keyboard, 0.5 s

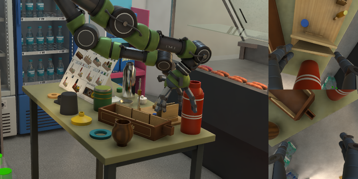R 186 505 1514, 0 100 0, 99 0 13, 126, tips 0 -75 146, 12 74 147, -12 74 147. L 197 585 1781, 0 100 0, 72 0 70, 101, tips 0 61 146, 12 -58 146, -12 -57 146. Base. Camera 666, 1 28 96, 100 -5 0

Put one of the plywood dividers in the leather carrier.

L> x24 thumb 0 -13 2 index 0 13 1 middle 0 13 1
